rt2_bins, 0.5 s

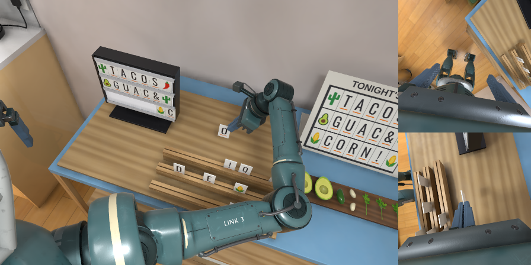R 362 -574 169, 26 37 -89, 82 -57 0, 1. L 289 -7 380, 0 0 -100, 0 -100 0, 110. Base. Camera -98 -272 832, 56 -23 -80, -30 -95 7

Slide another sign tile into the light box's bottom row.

0 203 181 108 128 128 128 254 128 128 128 128 128 128 0 128 128 128
